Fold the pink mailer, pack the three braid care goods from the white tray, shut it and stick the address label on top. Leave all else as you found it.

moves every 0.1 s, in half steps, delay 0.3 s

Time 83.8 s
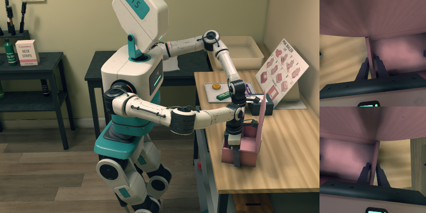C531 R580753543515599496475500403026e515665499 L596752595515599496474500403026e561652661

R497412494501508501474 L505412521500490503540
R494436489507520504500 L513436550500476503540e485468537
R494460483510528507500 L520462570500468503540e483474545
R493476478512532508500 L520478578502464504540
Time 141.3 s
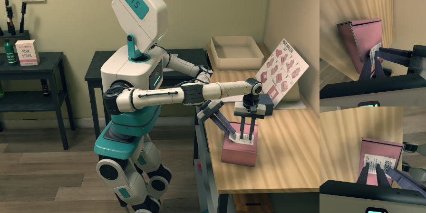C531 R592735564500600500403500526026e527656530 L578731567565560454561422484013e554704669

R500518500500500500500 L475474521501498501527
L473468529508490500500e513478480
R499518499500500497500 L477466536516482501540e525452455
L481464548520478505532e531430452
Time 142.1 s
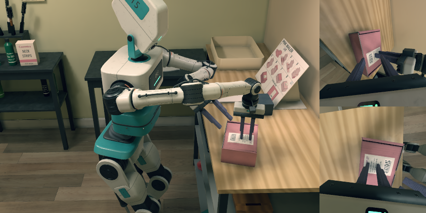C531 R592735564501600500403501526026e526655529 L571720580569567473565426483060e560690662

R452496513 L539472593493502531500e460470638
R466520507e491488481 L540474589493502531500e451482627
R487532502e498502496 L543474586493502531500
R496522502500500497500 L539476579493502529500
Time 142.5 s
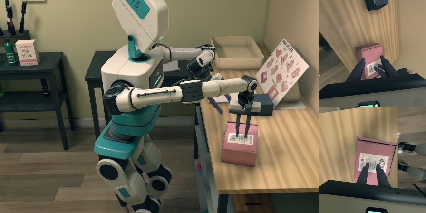C531 R584733566500600500403500526027e524650524 L578714600554580475580442485060e557677688

R497516503500500494500 L531482567492502523500
L520490537496502513500
L508498512
hold
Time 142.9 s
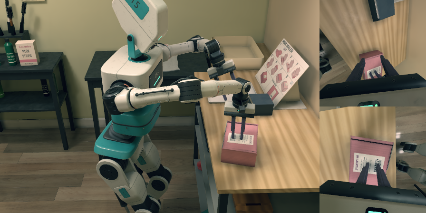C531 R583736566504600499404504526027e523648522 L586708617535588469590459486060e546675707

hold
hold
R497484497500498497540
R492454488500500494540
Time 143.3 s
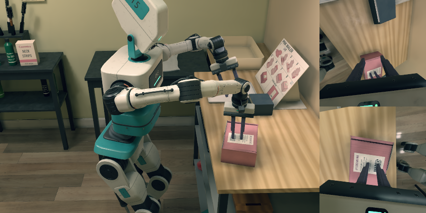C531 R583736566504600499404504526027e523648522 L587708619534589468591460486060e545675708

R483434460504502487540
R469438433508500486540
R464446418511500483540
R463450417511502483523
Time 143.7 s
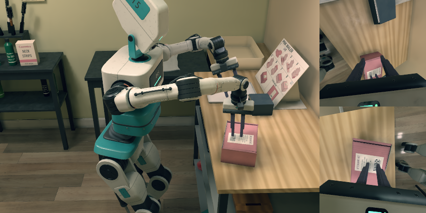C531 R581728562508600500404508526043e519642515 L587708619534589468591461486060e545675708

R461450418511502485500
R463452419509502487500e407492417
R467456426508502486500e411498432
R471464438508500488500e421506447
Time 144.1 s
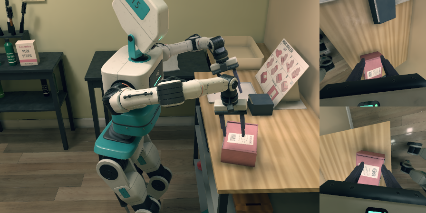C531 R573716544522597508406519528087e500636492 L587708619534589468591460486060e545675708

R483480462504500496500e456506471
hold
R501500501499500501500
hold
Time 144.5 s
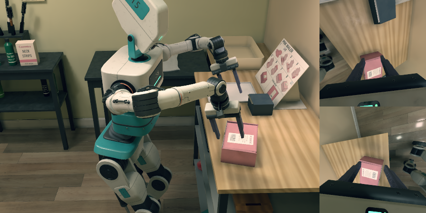C531 R566708531531594513408526530088e484637480 L587708618534589468591460486060e545674708

hold
hold
hold
hold
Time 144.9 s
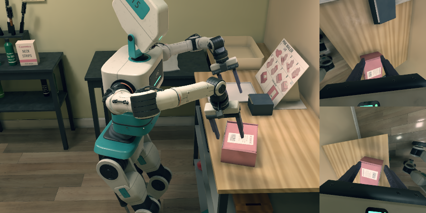C531 R567708531530594513408525530088e484637481 L587708619534589468591460486060e545674708

hold
hold
hold
hold
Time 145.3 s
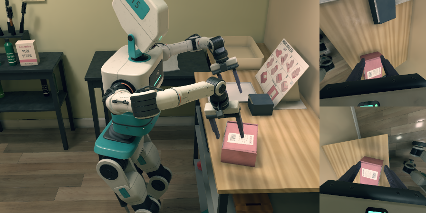C531 R567708531530594513408525530088e484637481 L587708619534589468591460486060e545674708

hold
hold
hold
hold
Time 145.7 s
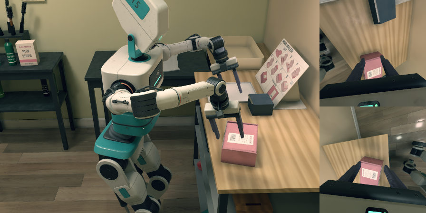C531 R567708531530594513408525530088e484637481 L587708619534589468591460486060e545674708

done
